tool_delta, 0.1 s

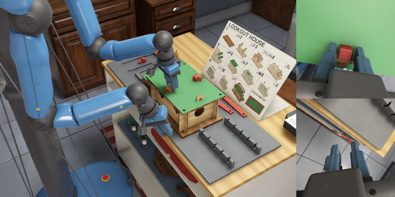R 25 915 884, 42 90 8, 89 -40 -21, 20. L 60 874 1120, 16 98 10, 49 1 -87, 32. Base. Camera 1063, -3 65 76, 100 5 0

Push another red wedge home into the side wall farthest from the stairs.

R500500500 L511494480499500498503 B500500500
